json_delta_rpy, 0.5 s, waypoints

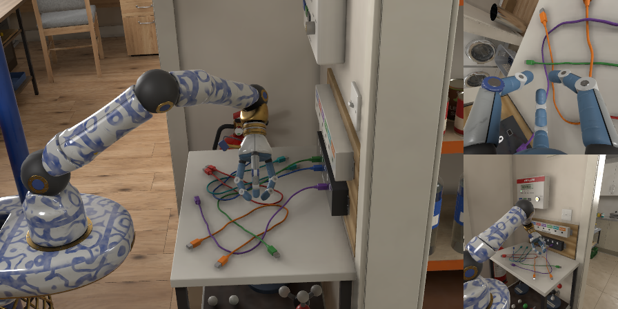R 549 52 958, -2 -69 -72, 1 72 -69, 27, tips 0 -21 146, 19 11 147, -18 11 146. Base. Camera 553 -1216 1763, -4 88 -48, 100 1 -6

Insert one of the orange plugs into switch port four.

{"arm": {"position": {"x": -53.7, "y": -92.2, "z": -26.2}, "rotation": {"roll": 3.7, "pitch": -0.1, "yaw": -35.0}, "thumb": {"thumb_x": 0.0, "thumb_y": 0.4, "thumb_z": 0.0}, "index": {"index_x": 0.0, "index_y": -0.1, "index_z": -0.1}, "middle": {"middle_x": -0.7, "middle_y": 0.0, "middle_z": 0.0}}, "base": {"forward": 0.1, "left": 0.0, "turn_left": 0.0}}
